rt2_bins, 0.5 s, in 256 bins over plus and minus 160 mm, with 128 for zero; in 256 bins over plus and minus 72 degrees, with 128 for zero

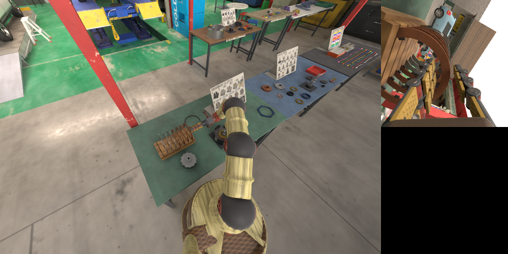R 578 8 137, -28 96 0, -48 -14 87, 32. Base. Camera 51 168 931, 56 -16 -81, -27 -96 0

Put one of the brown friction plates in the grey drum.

0 128 128 127 128 128 128 255 128 128 128
